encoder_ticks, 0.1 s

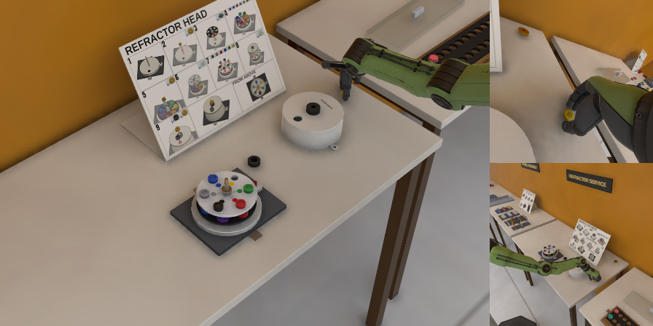R joints 32 38 37 -55 60, 505 -628 20, 0 0 -100, 24 -97 0, 31, tips 15 24 124, 24 70 125, 7 70 125, -10 41 66. Torso joints 827. Base. Camera 255 951 1286, 23 -68 -70, -94 -33 1
2416,2480,2468,1426,2726,31,15,24,124,24,70,125,7,70,125,-10,41,66,827,0,0,2048

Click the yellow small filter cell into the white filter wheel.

2417,2479,2462,1434,2721,31,15,24,124,24,69,125,7,70,125,-10,40,66,826,0,0,2048
